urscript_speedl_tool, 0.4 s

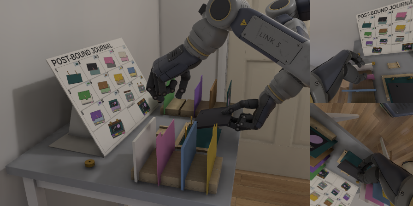R 199 333 790, -93 18 31, 17 98 -5, 1, tips 16 37 124, 24 54 125, 6 54 125, -10 43 56, -22 42 51. L 30 224 674, 2 94 34, 100 -1 -2, 26, tips 15 -26 124, 23 -67 126, 6 -67 125, -10 -40 66, -21 -39 60. Base. Camera 414, -1 34 94, 100 3 0

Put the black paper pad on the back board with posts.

speedl(in_tool([0.007, 0.006, 0.036, 0.15, -0.05, -0.05]), a=5) # right
rq_move(255) # right
set_thumb([0.000, 0.000, 0.000]) # right
set_index([0.000, 0.000, 0.000]) # right
set_middle([0.000, 0.000, 0.000]) # right
set_ring([0.000, 0.000, 0.000]) # right
set_little([0.000, 0.000, 0.000]) # right
speedl(in_tool([0.000, 0.000, 0.000, 0.00, 0.00, 0.00]), a=5) # left
rq_move(186) # left
set_thumb([0.000, 0.000, 0.000]) # left
set_index([0.000, 0.000, 0.000]) # left
set_middle([0.000, 0.000, 0.000]) # left
set_ring([0.000, 0.000, 0.000]) # left
set_little([0.000, 0.000, 0.000]) # left
set_base([0.000, 0.000, 0.000])
